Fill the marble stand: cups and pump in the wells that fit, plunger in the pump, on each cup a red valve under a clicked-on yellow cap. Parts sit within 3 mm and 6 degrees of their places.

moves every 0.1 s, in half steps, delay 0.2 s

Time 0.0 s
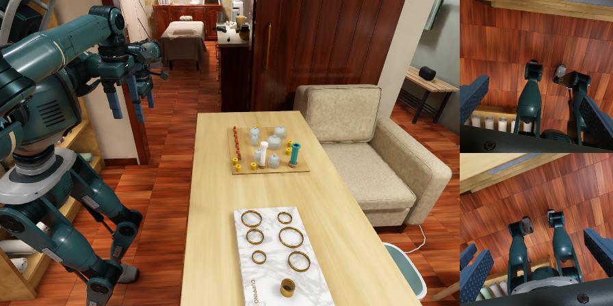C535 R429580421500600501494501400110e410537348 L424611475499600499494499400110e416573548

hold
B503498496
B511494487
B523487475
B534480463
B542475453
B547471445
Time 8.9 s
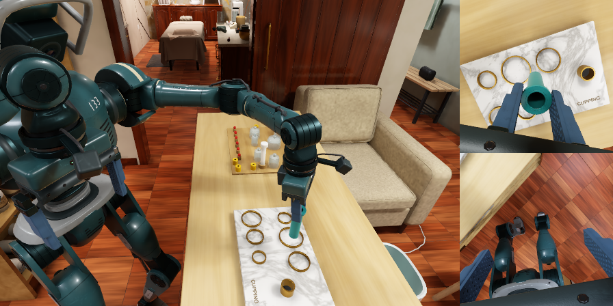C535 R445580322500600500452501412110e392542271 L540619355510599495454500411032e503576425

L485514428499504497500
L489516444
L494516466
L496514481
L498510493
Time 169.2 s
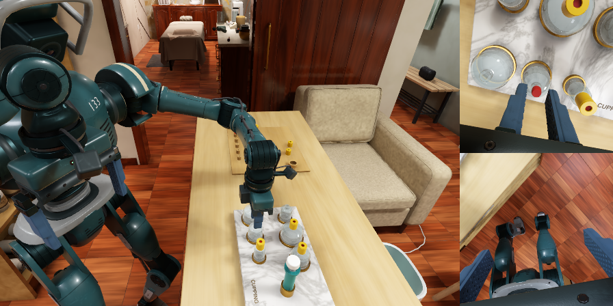C535 R445580322500600500452501412110e392542271 L518638370500600500513500401026e502595442

L537486589500496500500
L540496597500496500500e485486580
L540502597500496500500e481484578
L540506597500494500500
L540510597500494500500
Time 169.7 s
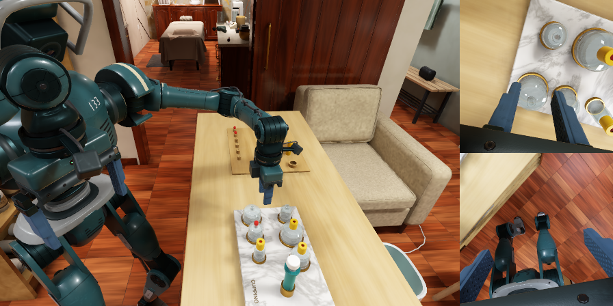C535 R445580322500600501452501412110e392542271 L526633390500600500517500401038e500591459

L540512597502494501500
L540514597502496501500
L540514597500496500500
L542514597500494500500
L540514597500494500500
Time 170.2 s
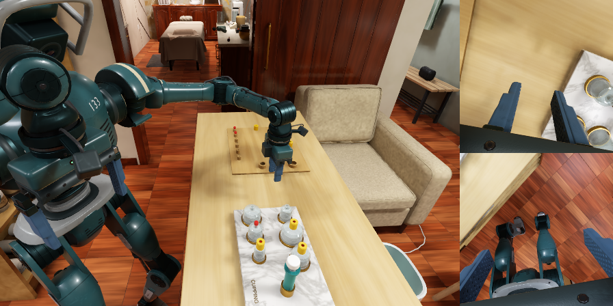C535 R445580322500600501452501412110e392543271 L538636419500600500522500402038e491589479

L540514597500496500500
L540514597502496501500
L540514597502494501500
L540514597500494500500e491490514
L541516595501496498500
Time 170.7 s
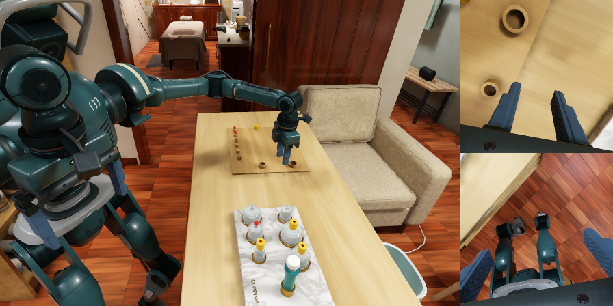C535 R445580322500600500452501412110e392543271 L548639443500600500526500403038e487587486

L539516588501496498500
L535518582
L528518566
L521518551
L514516531
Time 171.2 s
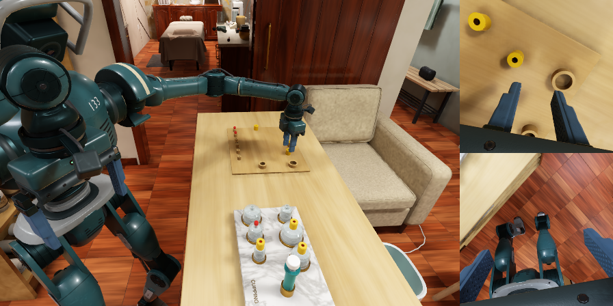C535 R445580322500600500452501412110e392542271 L559644470500600499530499405038e487587486

L509514516
L504508506502500501500
L501504503
hold
hold
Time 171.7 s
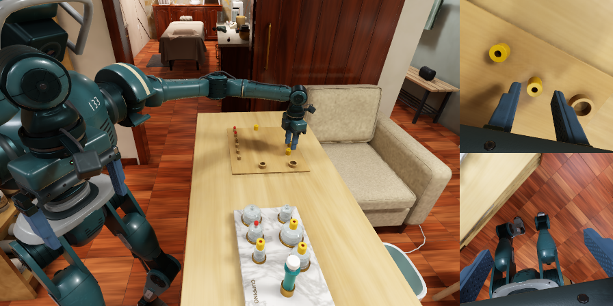C535 R445580322500600500452501412110e392542271 L562648476500600500530500405038e488588484

hold
L494508498
L490518498
L492528499
L496530499
L501526498
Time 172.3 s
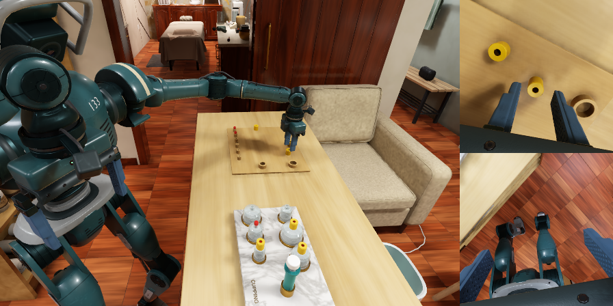C535 R445580322500600500452501412110e392542271 L561651476500600500530500405038e487589485

L501518498
L500510500
hold
L500500500
L500500500500500500472
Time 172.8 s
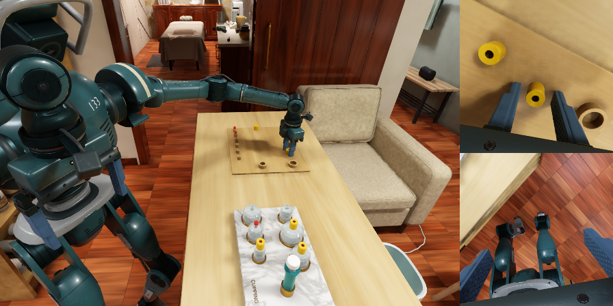C535 R445580322500600500452501412110e392542271 L561656476500600500530500405038e487591484

hold
hold
hold
hold
hold
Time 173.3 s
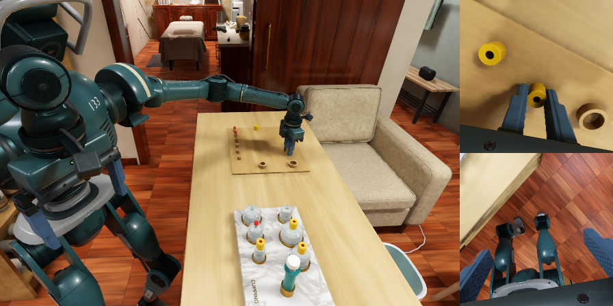C535 R445580322500600500452501412110e392542271 L561656476500600500530500405020e487591484

L500498500
L500486500
L500474496
L490468477501500498500
L478466451
L468470428500502494500
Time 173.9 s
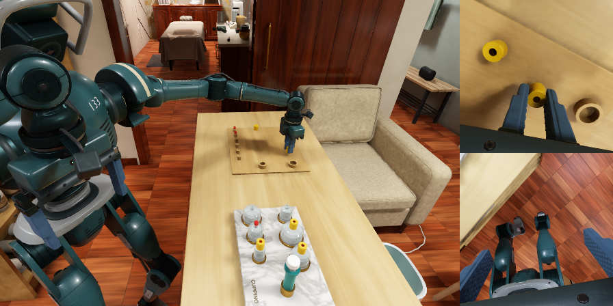C535 R445580322500600500452501412110e392542271 L561652475500600500530500405020e487590485

L463474411501504492500e483484521
L461478406501506492500
L462478404500506489500
L460480403500504489500
L460480403502504490500
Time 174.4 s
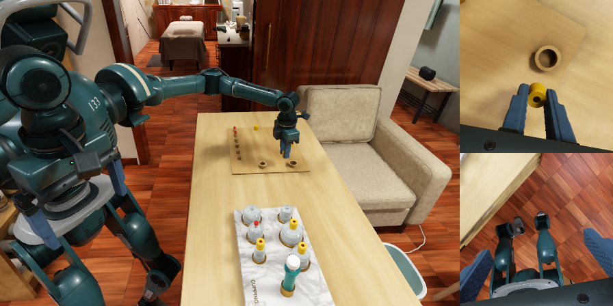C535 R445580322500600500452501412110e392542271 L552644454507600502527500404020e483586490

L460478401501506492500
L462476404501506492500
L462476404502506490500
L462476404502504490500e532504456
L462478404502504490500
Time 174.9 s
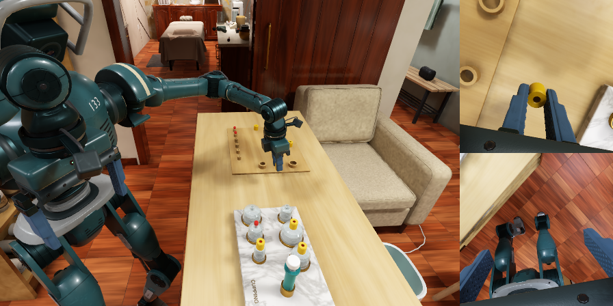C535 R445580322500600500452501412110e392542271 L540637424518598503522499402020e488589484

L462478404502506490500
L459478405502506490500
L462480404502504490500
L462484404502504490500
L462490404502506490500
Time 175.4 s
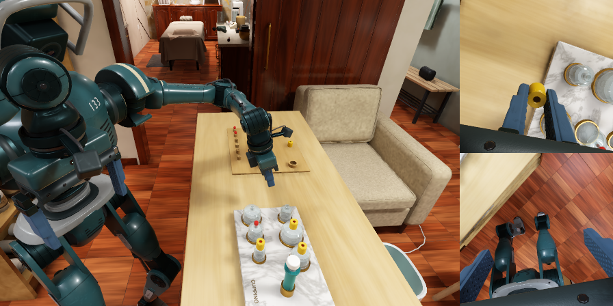C535 R445580322500600500452501412110e392543271 L530632401527596504518500402020e495590472

L462498409501506492500e521504416
L466504416500504494500
L471510431
L477514448
L485518466
